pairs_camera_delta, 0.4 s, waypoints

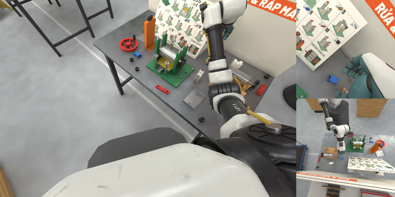R 342 -297 649, 3 53 85, 54 -72 43, 43, tips 15 18 124, 21 76 125, 4 76 125, -13 77 121, -27 79 109. Base. Camera 638, 0 -46 -89

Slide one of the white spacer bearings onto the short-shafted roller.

position x=+138 y=+27 z=+46 rotation rx=+2.9 ry=-2.7 rz=-2.3 grip=+1 thumb thumb_x=+0 thumb_y=+0 thumb_z=+0 index index_x=+0 index_y=+0 index_z=+0 middle middle_x=+0 middle_y=-1 middle_z=+0 ring ring_x=+0 ring_y=+0 ring_z=+0 little little_x=+0 little_y=+0 little_z=+0 | base forward=+0 left=+0 turn_left=+0.0
